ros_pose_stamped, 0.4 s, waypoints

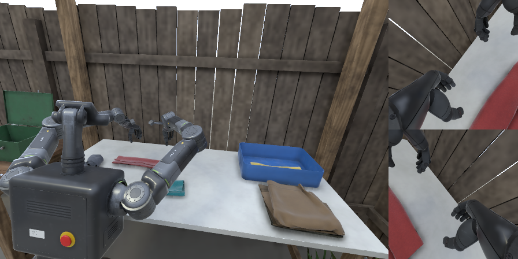R 687 -129 142, 3 -1 -100, 94 35 2, 54, tips 15 12 125, 21 81 125, 4 81 125, -12 81 122, -28 84 109. L 688 88 138, 3 1 -100, -93 36 -2, 54, tips 15 -12 124, 21 -81 125, 4 -81 126, -13 -82 122, -28 -83 109. Base. Camera -365 -456 641, 93 12 -35, 15 -99 4
right_pose: {position: {x: 0.6873, y: -0.1293, z: 0.1422}, orientation: {x: 0.569, y: 0.822, z: 0.004, w: 0.015}}
right_gripper: {position: 0.0544}
right_thumb: {thumb_x: 0.0149, thumb_y: 0.0120, thumb_z: 0.1246}
right_index: {index_x: 0.0207, index_y: 0.0814, index_z: 0.1252}
right_middle: {middle_x: 0.0039, middle_y: 0.0814, middle_z: 0.1249}
right_ring: {ring_x: -0.0124, ring_y: 0.0812, ring_z: 0.1220}
right_little: {little_x: -0.0280, little_y: 0.0836, little_z: 0.1091}
left_pose: {position: {x: 0.6879, y: 0.0883, z: 0.1385}, orientation: {x: -0.563, y: 0.826, z: -0.003, w: 0.016}}
left_gripper: {position: 0.0544}
left_thumb: {thumb_x: 0.0150, thumb_y: -0.0119, thumb_z: 0.1244}
left_index: {index_x: 0.0209, index_y: -0.0812, index_z: 0.1253}
left_middle: {middle_x: 0.0038, middle_y: -0.0815, middle_z: 0.1255}
left_ring: {ring_x: -0.0128, ring_y: -0.0818, ring_z: 0.1219}
left_little: {little_x: -0.0279, little_y: -0.0834, little_z: 0.1088}
base: {forward: 0.0000, left: 0.0000, turn_left: 0.000}

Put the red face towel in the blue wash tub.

right_pose: {position: {x: 0.6419, y: -0.0686, z: 0.0629}, orientation: {x: 0.576, y: 0.815, z: -0.053, w: -0.037}}
right_gripper: {position: 0.0546}
right_thumb: {thumb_x: 0.0150, thumb_y: 0.0121, thumb_z: 0.1246}
right_index: {index_x: 0.0203, index_y: 0.0821, index_z: 0.1252}
right_middle: {middle_x: 0.0039, middle_y: 0.0812, middle_z: 0.1249}
right_ring: {ring_x: -0.0124, ring_y: 0.0814, ring_z: 0.1220}
right_little: {little_x: -0.0283, little_y: 0.0829, little_z: 0.1094}
left_pose: {position: {x: 0.6476, y: 0.1314, z: 0.0584}, orientation: {x: -0.553, y: 0.831, z: 0.054, w: -0.034}}
left_gripper: {position: 0.0548}
left_thumb: {thumb_x: 0.0149, thumb_y: -0.0114, thumb_z: 0.1238}
left_index: {index_x: 0.0212, index_y: -0.0818, index_z: 0.1256}
left_middle: {middle_x: 0.0037, middle_y: -0.0820, middle_z: 0.1255}
left_ring: {ring_x: -0.0128, ring_y: -0.0818, ring_z: 0.1218}
left_little: {little_x: -0.0281, little_y: -0.0830, little_z: 0.1091}
base: {forward: 0.0000, left: 0.0003, turn_left: 0.000}
